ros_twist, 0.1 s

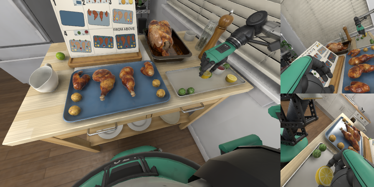R 385 -429 81, 0 0 -100, -10 99 0, 25, tips 15 18 124, 15 73 125, 7 44 66, -10 40 59, -21 40 53. L 530 341 279, 0 -44 -90, -43 81 -39, 14, tips 15 -32 124, 24 -62 125, 6 -61 125, -10 -40 66, -22 -39 60. Base. Head -14 49. Camera 116 -19 412, 55 -16 -82, -25 -97 2

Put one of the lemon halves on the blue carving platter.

right_twist: {linear: {x: -0.006, y: 0.099, z: 0.062}, angular: {x: 0.00, y: 0.01, z: 0.26}}
right_gripper: {position: 0.010}
right_thumb: {thumb_x: 0.000, thumb_y: 0.000, thumb_z: 0.000}
right_index: {index_x: 0.000, index_y: 0.000, index_z: 0.000}
right_middle: {middle_x: 0.000, middle_y: 0.000, middle_z: -0.014}
right_ring: {ring_x: 0.000, ring_y: 0.000, ring_z: 0.000}
right_little: {little_x: -0.001, little_y: 0.002, little_z: -0.011}
left_twist: {linear: {x: 0.000, y: 0.000, z: 0.000}, angular: {x: 0.00, y: 0.00, z: 0.00}}
left_gripper: {position: 0.014}
left_thumb: {thumb_x: 0.000, thumb_y: 0.000, thumb_z: 0.000}
left_index: {index_x: 0.000, index_y: 0.000, index_z: 0.000}
left_middle: {middle_x: 0.000, middle_y: 0.000, middle_z: 0.000}
left_ring: {ring_x: 0.000, ring_y: 0.000, ring_z: 0.000}
left_little: {little_x: 0.000, little_y: 0.000, little_z: 0.000}
cmd_vel: {linear: {x: 0.000, y: 0.000}, angular: {z: 0.00}}
head: {pan: 0.00, tilt: 0.00}
